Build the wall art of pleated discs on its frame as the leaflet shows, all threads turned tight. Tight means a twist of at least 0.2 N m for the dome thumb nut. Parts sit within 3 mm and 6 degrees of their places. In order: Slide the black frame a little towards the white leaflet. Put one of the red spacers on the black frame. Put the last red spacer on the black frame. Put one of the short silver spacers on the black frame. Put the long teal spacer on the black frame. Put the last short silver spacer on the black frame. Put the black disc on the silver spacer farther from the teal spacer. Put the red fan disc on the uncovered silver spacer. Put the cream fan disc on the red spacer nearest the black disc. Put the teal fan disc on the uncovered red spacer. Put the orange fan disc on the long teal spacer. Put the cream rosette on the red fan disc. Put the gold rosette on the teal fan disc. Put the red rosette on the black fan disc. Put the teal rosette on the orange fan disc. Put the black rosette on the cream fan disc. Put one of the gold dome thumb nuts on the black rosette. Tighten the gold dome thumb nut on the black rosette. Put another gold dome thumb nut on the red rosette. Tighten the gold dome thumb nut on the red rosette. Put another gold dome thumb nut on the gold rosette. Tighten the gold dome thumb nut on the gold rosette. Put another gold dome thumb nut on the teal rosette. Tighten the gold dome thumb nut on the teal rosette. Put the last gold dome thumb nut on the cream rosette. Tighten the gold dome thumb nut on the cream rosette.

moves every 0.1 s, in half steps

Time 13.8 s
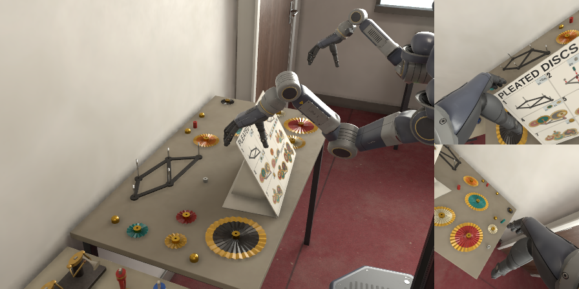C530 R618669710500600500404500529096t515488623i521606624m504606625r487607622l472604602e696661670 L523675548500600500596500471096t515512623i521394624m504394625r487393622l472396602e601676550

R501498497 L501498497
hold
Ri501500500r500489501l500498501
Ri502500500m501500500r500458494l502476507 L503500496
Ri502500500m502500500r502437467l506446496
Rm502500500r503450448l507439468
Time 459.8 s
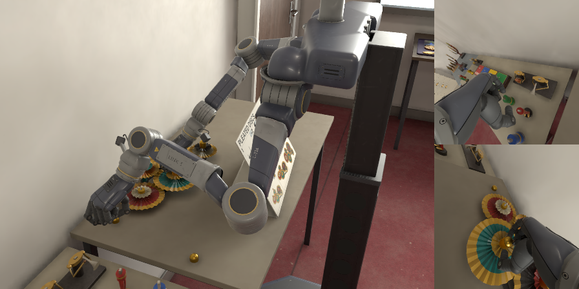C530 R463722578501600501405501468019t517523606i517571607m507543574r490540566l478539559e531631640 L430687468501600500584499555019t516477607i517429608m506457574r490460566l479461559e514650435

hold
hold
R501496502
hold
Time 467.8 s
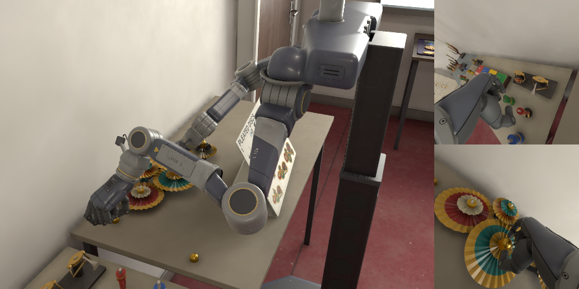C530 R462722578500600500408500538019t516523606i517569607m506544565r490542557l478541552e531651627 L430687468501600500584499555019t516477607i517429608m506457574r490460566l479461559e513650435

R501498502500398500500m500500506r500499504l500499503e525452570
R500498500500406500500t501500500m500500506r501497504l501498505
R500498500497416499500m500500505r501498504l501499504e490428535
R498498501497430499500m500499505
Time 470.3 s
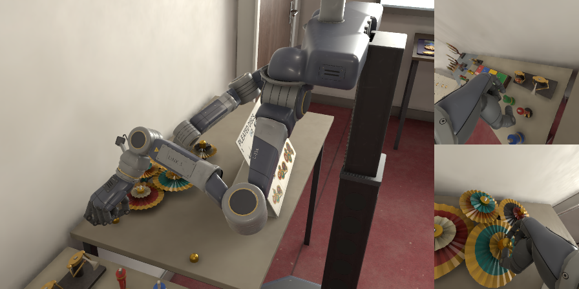C530 R463721577500600500476500597011t516528606i518565607m506544563r490541557l478541551e524655605 L430687468501600500584500555019t516477607i517429608m506457574r490460566l479461559e513650435

R501500502500594500500
R501500502500586500500
R503500501500558500500
hold
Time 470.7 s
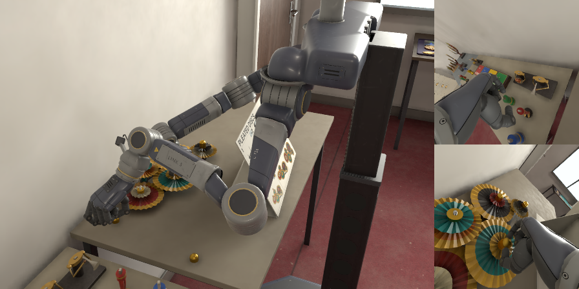C530 R463721577500600500535500594012t516529606i518565607m506545563r490542556l478542551e518650588 L430687468501600500584499555019t516477607i517429608m506457574r490460566l479461559e513650435

R502500503500504500500
hold
hold
R502500503500498500500t503506498i501494498r500501499
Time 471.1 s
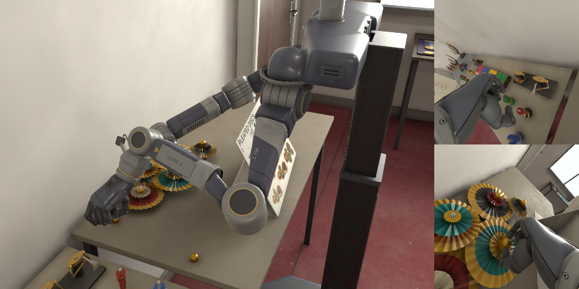C530 R463721577500600500537500593012t516529606i518565607m506545563r490542556l478542551e518649587 L430687468501600500584499555019t516477607i517429608m506457574r490460566l479461559e513650435

R502500503500490500500t501503499i500498499r500501500
R502500506500460500500t500499500i500501500r500499500
R502500506500430500500t499498500i500502500r500499500e518522572
R502500506500412500500t499496501i500503500
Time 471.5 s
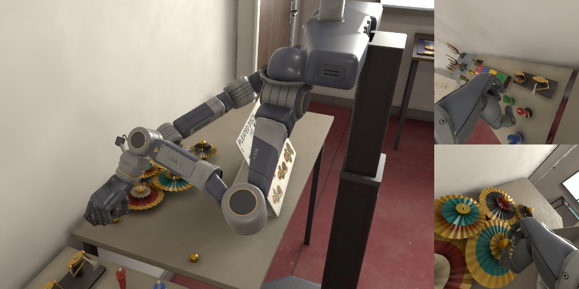C530 R462721577500600500509500600014t516527606i517567607m506545563r490542556l478542551e520653596 L430687468501600500584499555019t516477607i517429608m506457574r490460566l479461559e513650435

R503500505500404500500t499496501i500504500
R505500504500398500500t499497500e532506596
R504498502500396500500
R501498502498398501500t500500499m500499504r500499502l501498502e537486593
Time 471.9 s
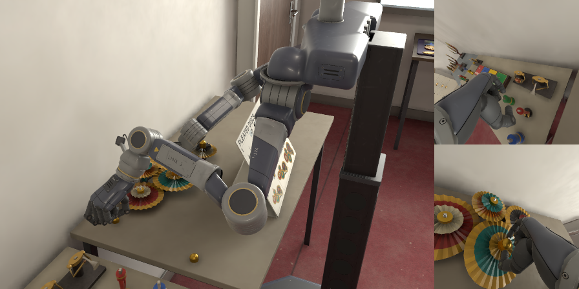C530 R462721578500600501438500578020t515523607i517570607m506545563r490542556l478542551e528654617 L430687468501600500584499555019t516477607i517429608m506457574r490460566l479461559e513650435

R500500500497398499500t501500499m500498507r500499506l501498505
R500500500500398500500t501500500i499500500m500498507r500499505l500499504e534466581
R500498500500398500500t501500500m500500506l500499503
R498498501498404501500m500500505r500500502l500500502e511442557
